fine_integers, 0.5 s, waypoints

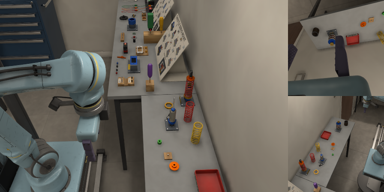R 337 -119 440, 0 0 -100, 0 100 0, 72. Camera 461 -516 918, 1 74 -67, 100 -2 -1
33704,-11866,44049,-6,-31415,-5,7199

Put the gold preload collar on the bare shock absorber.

34518,-9579,42558,1688,-31631,275,5699
